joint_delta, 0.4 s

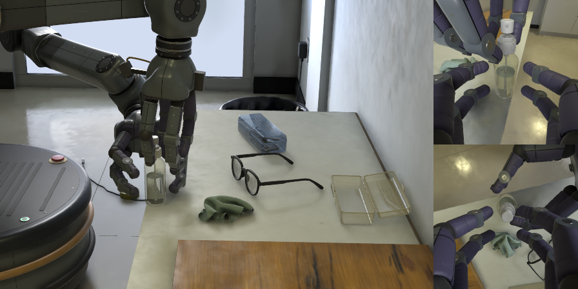R joints 13 67 -27 116 67 -92 -43, 519 -388 104, -7 2 -100, 22 98 0, 38, tips 22 -29 176, 22 29 176, -22 28 176, -22 -29 176. L joints 5 -5 -50 84 52 -31 36, 493 -369 44, 24 -93 -29, -97 -25 0, 54, tips 22 36 176, 22 -37 176, -22 -37 176, -22 37 176. Torso joints 341. Camera 618 -1554 585, -1 93 -37, 100 2 1

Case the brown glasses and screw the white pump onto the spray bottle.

R465534509535482555452500t500500500i500500500m500500500r500500500 L521504477483505521519501t500500500i500500500m500500500r500500500
